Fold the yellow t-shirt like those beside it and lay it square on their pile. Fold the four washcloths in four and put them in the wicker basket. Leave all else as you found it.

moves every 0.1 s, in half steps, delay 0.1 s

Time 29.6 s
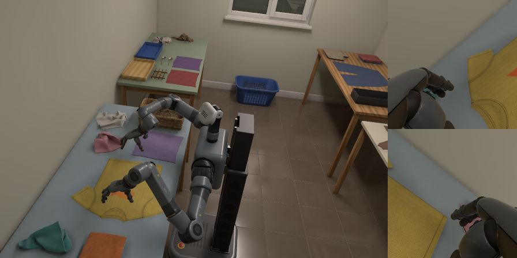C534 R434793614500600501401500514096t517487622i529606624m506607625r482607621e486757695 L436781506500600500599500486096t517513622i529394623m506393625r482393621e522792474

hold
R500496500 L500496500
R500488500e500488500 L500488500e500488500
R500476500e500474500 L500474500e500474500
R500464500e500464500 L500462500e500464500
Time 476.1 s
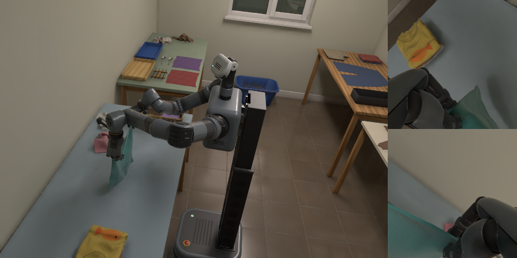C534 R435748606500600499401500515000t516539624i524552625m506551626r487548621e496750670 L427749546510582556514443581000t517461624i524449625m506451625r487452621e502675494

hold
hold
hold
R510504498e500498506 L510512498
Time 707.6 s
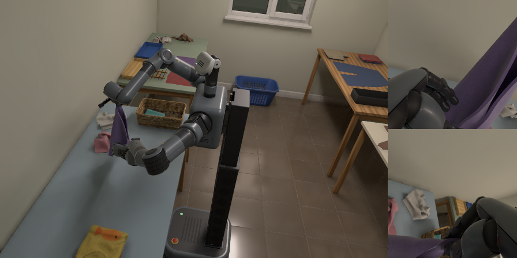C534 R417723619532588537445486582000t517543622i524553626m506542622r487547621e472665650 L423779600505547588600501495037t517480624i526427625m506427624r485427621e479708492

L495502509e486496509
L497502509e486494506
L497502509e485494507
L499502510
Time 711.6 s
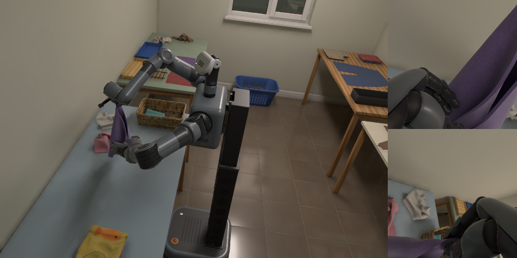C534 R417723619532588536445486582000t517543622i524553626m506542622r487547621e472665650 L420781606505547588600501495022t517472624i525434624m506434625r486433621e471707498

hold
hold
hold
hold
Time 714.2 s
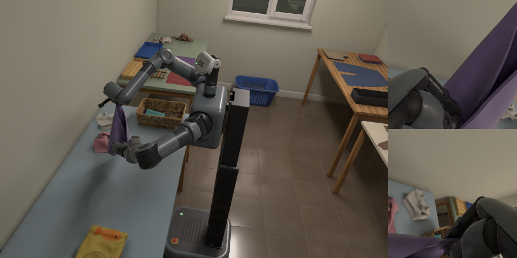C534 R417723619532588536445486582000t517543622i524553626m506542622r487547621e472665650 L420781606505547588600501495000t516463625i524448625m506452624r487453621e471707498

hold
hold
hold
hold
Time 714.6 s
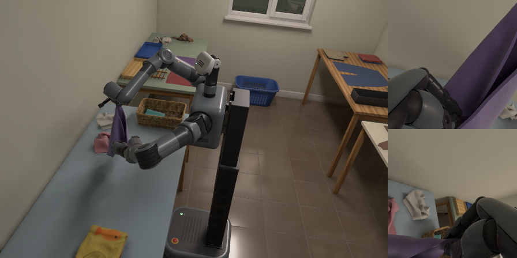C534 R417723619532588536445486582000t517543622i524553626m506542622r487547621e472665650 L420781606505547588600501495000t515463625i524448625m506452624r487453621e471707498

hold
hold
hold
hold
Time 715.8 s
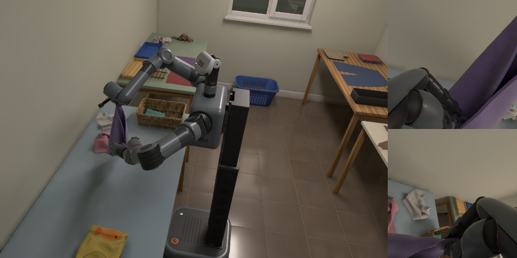C534 R417723619532588536445486582000t517543622i524553626m506542622r487547621e472665650 L420779601505547588600501495000t515463625i524448625m506452624r487453621e475706494

L497496477
L498496482
hold
hold
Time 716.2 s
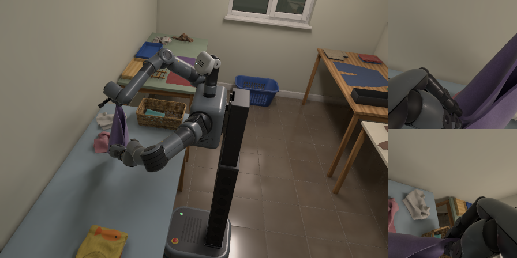C534 R417723619532588536445486582000t517543622i524553626m506542622r487547621e472665650 L419779596505547588600501495000t515463625i524448625m506452624r487453621e478705492

hold
L500500500
hold
hold
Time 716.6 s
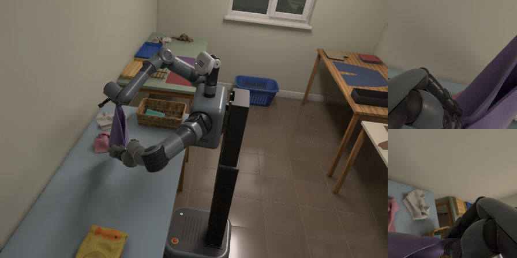C534 R417723619532588536445486582000t517543622i524553626m506542622r487547621e472665650 L419779596505547588600500494000t515463625i524448625m506452624r487453621e478705492

hold
hold
hold
hold
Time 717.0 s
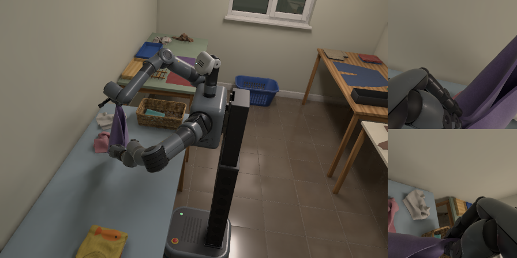C534 R417723619532588536445486582000t517543622i524553626m506542622r487547621e472665650 L419779596505547588600501495000t515463625i524448625m506452624r487453621e478705492

hold
hold
hold
hold
hold
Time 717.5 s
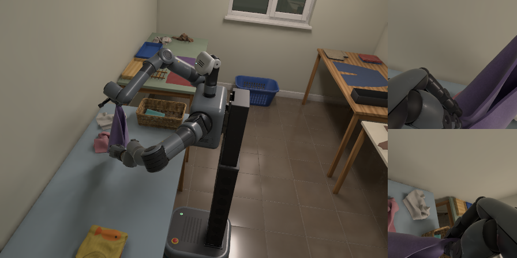C534 R417723619532588536445486582000t517543622i524553626m506542622r487547621e472665650 L419779596505547588600501495000t515463625i524448625m506452624r487453621e478705492

hold
hold
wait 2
R500492503494494500500e511482505 L499486501500508500500
R497484506489488500500e522464512 L499474504499516501500
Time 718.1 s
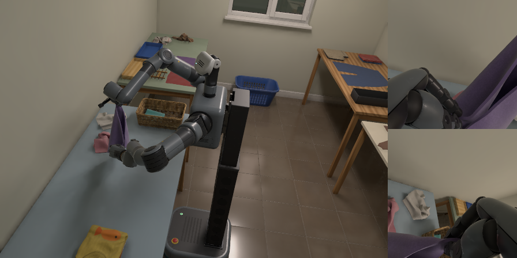C534 R417723619532588536444486582000t517543622i524553626m506542622r487547621e473663651 L419778596505547588600500494000t515463625i524448625m506452624r487453621e479705492

R499482507487486502500e527460515 L500468503497518503500
R500484506487484502500e526464516 L501470501496518504500
R497488506487484502500e519472524 L500474497494518503500
R495492506487484502500 L498476493492518503500
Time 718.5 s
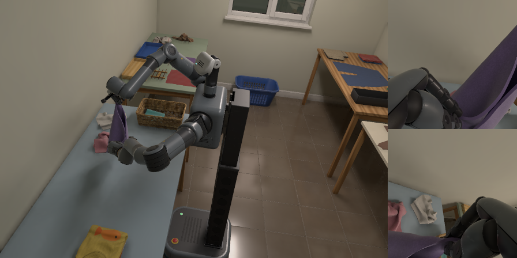C534 R416720620527591531436493576000t517543622i524553626m506542622r487547621e478656654 L419772597516549586598502481000t515462625i524448625m506452624r487453621e481703490

R493498504487486502500 L498478490490516502500
R495502506487486502500 L498480490489514500500
R497504506487484502500 L498482487487514502500
R497506506486484503500 L498482484484512502500
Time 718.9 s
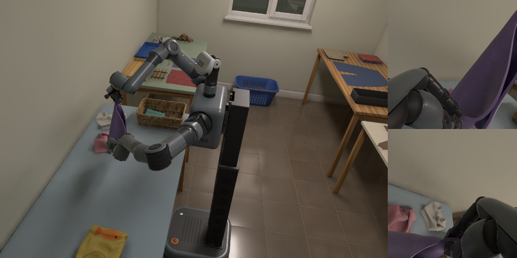C534 R415720621523594526428499569000t517543622i524553626m506542622r487547621e480654662 L419768594525556579595501469000t514462625i524449625m506452624r487453621e482699490

R499510504486484503500 L498484482483510500500
R499514504487484502500 L497486480482510502500
R499518504487486502500 L494488475482510502500
R499520504487486502500e498510540 L491486472482508502500
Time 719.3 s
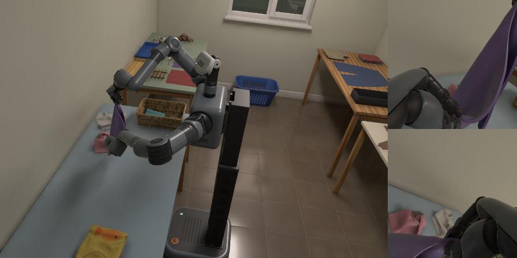C534 R414722622519596519420504560000t517543622i524553626m506542622r487547621e481654670 L419765590530566569592498462000t513461624i524450625m506452624r487453621e483693491

R500522506487484502500 L491486469479504502500m500510495
R500524506487484502500 L491486469477504501500
R503526503487484502500 L489484468476502502500
R504528501487486502500 L486486465477500503500
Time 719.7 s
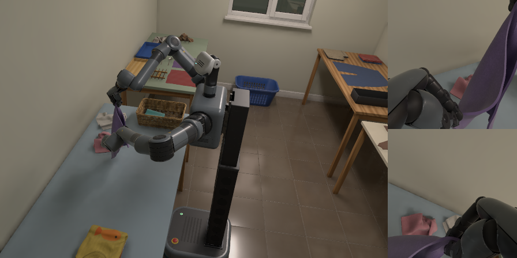C534 R414727622516598512414508550000t517543622i524553626m506542622r487547621e481656678 L417762583532576557591492459000t514456623i523454623m506449626r487453621e486689490

R503532497487486502500 L486486459476498502500
R501534493487484502500 L485482458475498504500m500513493
R503536489487484502500 L483480457475496504500
R504536484487484502500 L482480455475494504500
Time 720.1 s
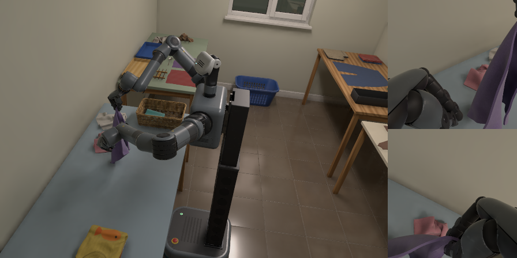C534 R414735621514599505408512538000t517543622i524553626m506542622r487547621e480659684 L414759573529586543592487463000t513455623i523454623m506448626r487453621e489686490

R502534477487484502500 L482478455473492505500t504503501i500494501m500501498r500496500
R501532473487486502500e493514504 L482474452475490506500
R498532468487486502500e492514500 L480472448475488506500
R496530463487484502500 L480470448475488506500t505487495i500506498m500506497
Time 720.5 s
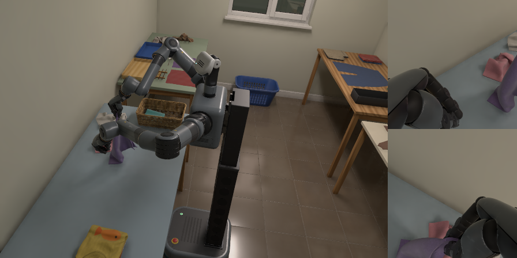C534 R415742616513599497405514527000t517543622i524553626m506542622r487547621e478663685 L409754563523593528595484472000t514457623i524451624m506447626r487449621e492685489

R495524462487486502500 L483470454478488506500t504486495
R493518466489488503500 L486474462480488506500t503493497i500503499m500504498
R495510476493492502500 L491480472485490505500t502500500i500498500m500502499
R498506484494496500500 L494486480490494505500m500501499
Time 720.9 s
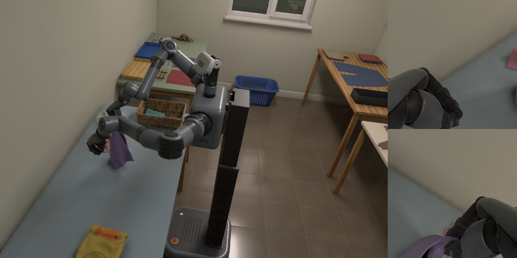C534 R414747608513599491402514516000t517543622i524553626m506542622r487547621e476666684 L406749553517597515598485483000t514456623i524450624m506447625r487449621e494684488

R500502492 L498492490t502499499
R500500497499498501500 Lt502498499m500502499
hold
hold
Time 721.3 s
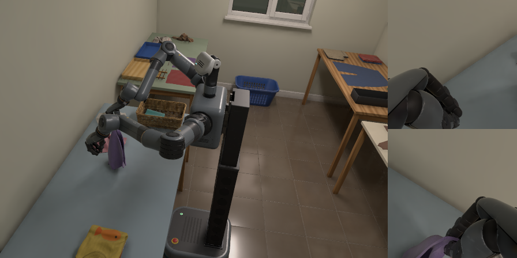C534 R413747606513599489402514514000t517543622i524552626m506542622r487547621e475667684 L405747550515598512598486486000t514457622i524449624m506447625r487449621e495684488

hold
hold
hold
L501500501t501499499
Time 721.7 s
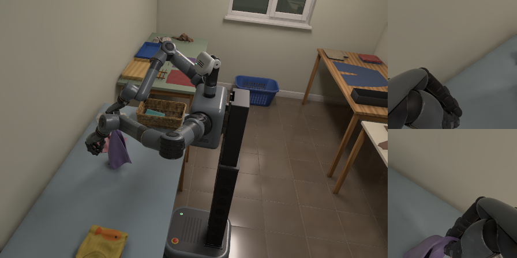C534 R413747606513599489402514514000t517543622i524552626m506542622r487547621e475667684 L405747551516598512598486486000t514457622i524449624m506447625r487449621e495684488

hold
hold
hold
hold
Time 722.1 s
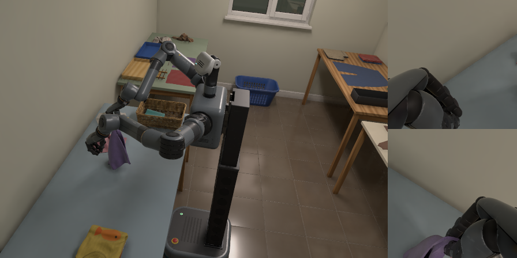C534 R413747606513599489402514514000t517543622i524552626m506542622r487547621e475667684 L405747551516598512598486486000t514458622i524449624m506448625r487449621e495684488

hold
L500500500
hold
hold
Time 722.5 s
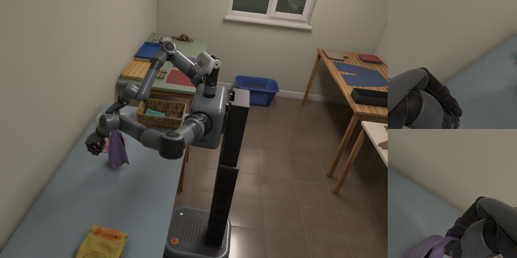C534 R413747606513599489402514514000t517543622i524552626m506542622r487547621e475667684 L405747551516598512598486486000t514458622i524449624m506448625r487449621e495684488

hold
hold
hold
hold
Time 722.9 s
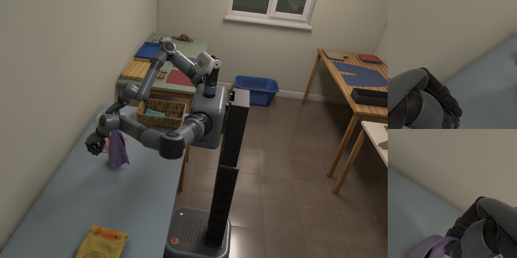C534 R413747606513599489402514514000t517543622i524552626m506542622r487547621e475667684 L405747551516598512598486486000t514458622i524449624m506448625r487449621e495684488

hold
hold
hold
hold
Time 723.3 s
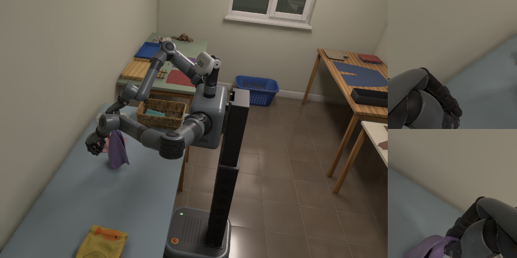C534 R413747606513599489402514514000t517543622i524552626m506542622r487547621e475667684 L405747551516598512598486486000t514458622i524449624m506448625r487449621e495684488

R501492501503504500500 L503506506504498498500
R503484503507508501500 L505514510508498500500t501505501i501494502m500495500r499494501
R502476504510510501500 L506520511513498501500t501517502i501484502m500487501r499486501
R502472504513514501500 L507522513516496501500t500525501i502477501m500478500r498482500
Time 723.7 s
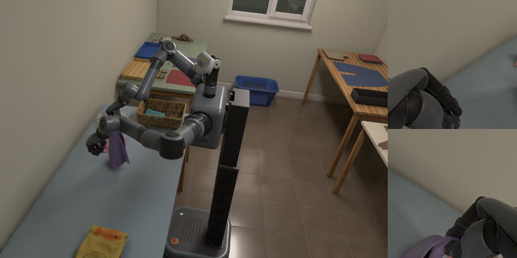C534 R414745607512599493403513520000t517543622i524553626m506542622r487547621e476665682 L406750553516597518598487486005t515464623i524442626m506442625r486442622e495685488

R503470506513516501500 L510524515518496501500t500520500i502483500r498482500
R504470507514516502500e508474471 L510528518521496501500i501489499m500489499r499488499
R503468508516518504500 L512528519521496501500t501504500
R503466508517520502500 L513530521524496501500t501501500i500498499
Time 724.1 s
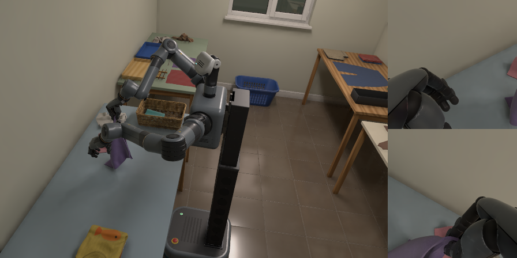C534 R414738609509600502406508533000t517543622i524553626m506542622r487547621e477660676 L408756557514594532599489487043t515483623i526424625m506425625r485425621e497686487

R503468508517520502500 L513530524524494501500
R502470510518522501500 L512530525524494501500
R503474511518522501500 L513530527527494501500t501499500i500501500
R502478510520522499500 L515530528526494502500
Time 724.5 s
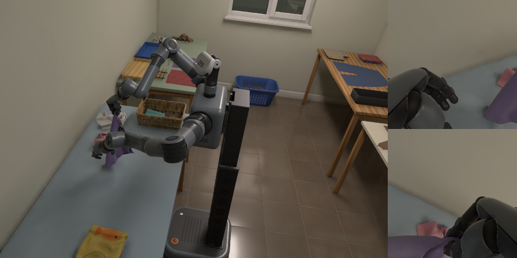C534 R414732611509599513413502549000t517543622i524553626m506542622r487547621e478657669 L411762563512586549599492489043t516483623i526423625m506424625r485424621e497687486

R502480510520524497500 L518528528523496502500
R502480510515524495500 L516526526523496502500
R502484510513520495500 L513520524520496502500
R503488508511516497500 L512516522516498501500
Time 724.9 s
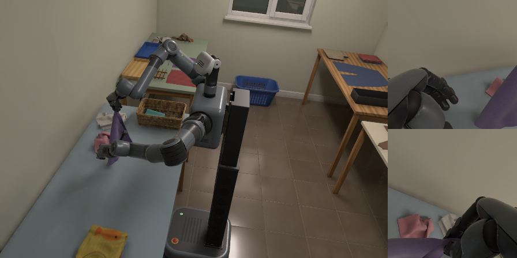C534 R415728614515596523422497562000t517543622i524553626m506542622r487547621e477657661 L414767569509577563599496491042t517483623i526424625m506424625r485424621e497691485

R504490507511514497500 L510514518514498500500
R503490508510514495500e501500473 L512514519514498500500
R502490507510514495500 L512514517514498502500
R502490504510514498500 L512512517514498502500
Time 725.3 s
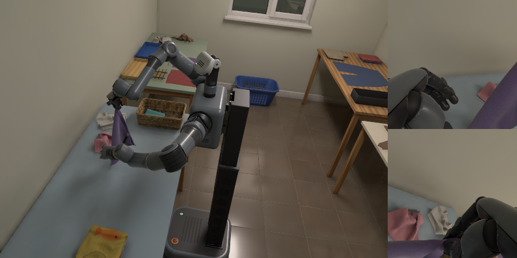C534 R416725616520594528429494570000t517543622i524553626m506542622r487547621e477657656 L417770574509571570600497491042t517483623i526424625m506424625r485424621e497700484

R503492506511514497500e501502473 L513514515514496500500
R505492510513516495500e505498463 L513514521516496501500
R503492511511518497500e507498460 L515516522517496502500
R502494510511518497500e507502463 L513514521516496501500
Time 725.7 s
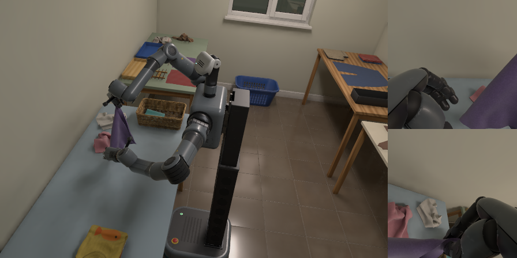C534 R416724618526591533438490578000t517543622i524554626m506542622r487547621e478657649 L420773578506563577600499493042t517483623i526424625m506424625r485424621e502713482

R502496507510514495500e505504469 L513510518513498501500
R503498506508512497500 L510508515510498501500
R503498506506508500500e504502482 L507506513508498500500
R502500504503504500500
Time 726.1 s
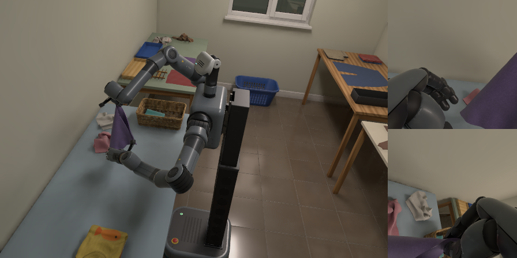C534 R417723619531588536445486582000t517543622i524554626m506542622r487547621e479658644 L422775582505556582600499495042t517483623i526424625m506424625r485424621e505723482

R500498500
hold
R500500500
hold
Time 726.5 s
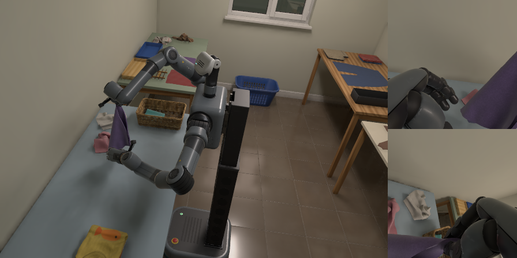C534 R417723619531588536445486582000t517543622i524554626m506542622r487547621e479658643 L422775582505556583600499495042t517483623i526424625m506424625r485424621e506723482

hold
hold
hold
hold
